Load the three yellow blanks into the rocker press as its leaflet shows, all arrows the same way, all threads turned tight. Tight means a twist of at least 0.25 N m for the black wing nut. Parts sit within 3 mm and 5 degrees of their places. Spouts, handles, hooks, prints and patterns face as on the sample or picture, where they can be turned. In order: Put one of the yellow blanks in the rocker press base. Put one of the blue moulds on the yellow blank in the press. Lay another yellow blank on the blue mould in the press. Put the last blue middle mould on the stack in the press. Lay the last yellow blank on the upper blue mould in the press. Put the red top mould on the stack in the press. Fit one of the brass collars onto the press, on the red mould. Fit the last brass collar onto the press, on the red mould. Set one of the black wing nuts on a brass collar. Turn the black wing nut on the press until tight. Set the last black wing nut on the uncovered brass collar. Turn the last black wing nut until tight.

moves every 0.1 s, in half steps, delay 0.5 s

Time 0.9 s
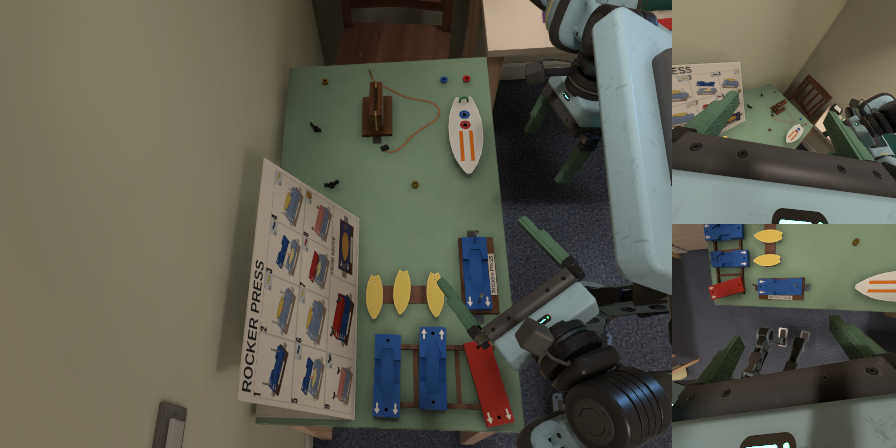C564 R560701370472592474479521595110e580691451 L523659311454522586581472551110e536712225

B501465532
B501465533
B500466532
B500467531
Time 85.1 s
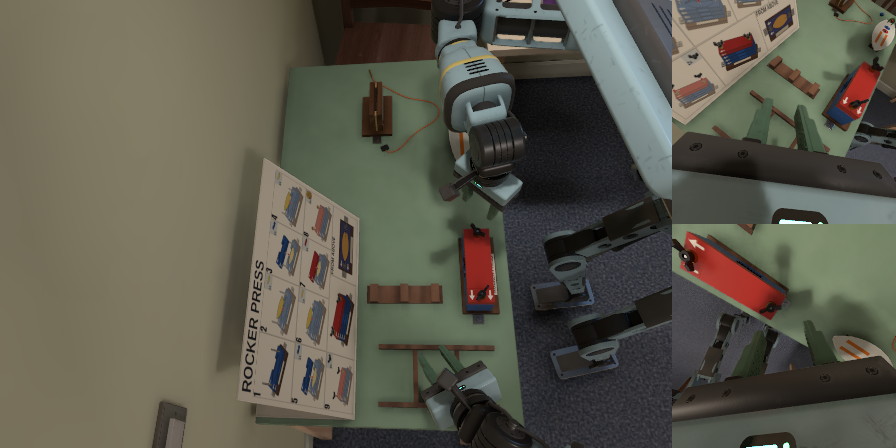C564 R538739370499600499431500573049e532694446 L510745297466561571590500543029e596704221

hold
hold
hold
hold
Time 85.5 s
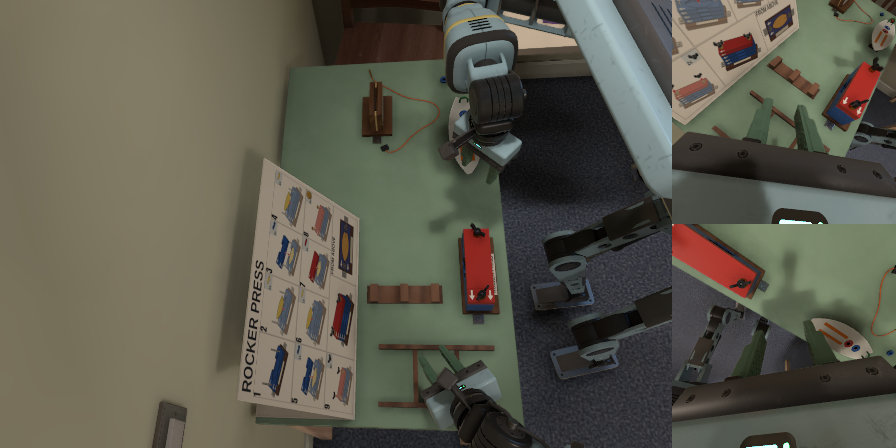C564 R539733384499600499431500573049e538691460 L510745298466561571590500543029e596704221

hold
hold
hold
hold
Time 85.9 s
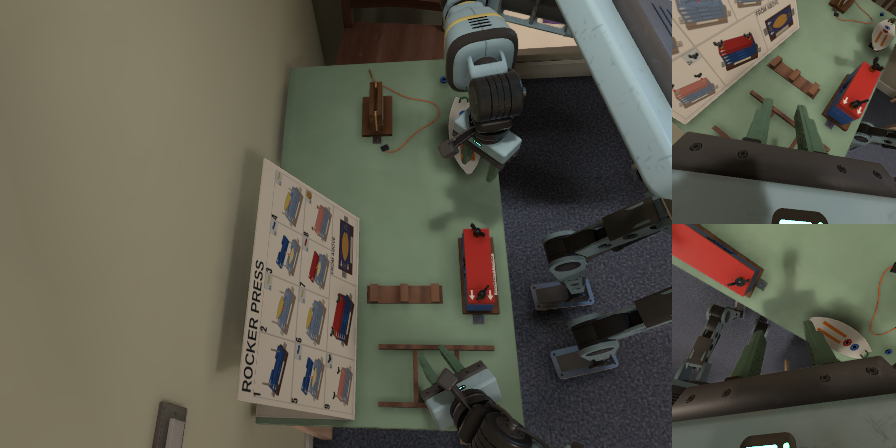C564 R539733384499600500431500573049e538691460 L510745297466561571590500543029e596704221

hold
hold
hold
hold
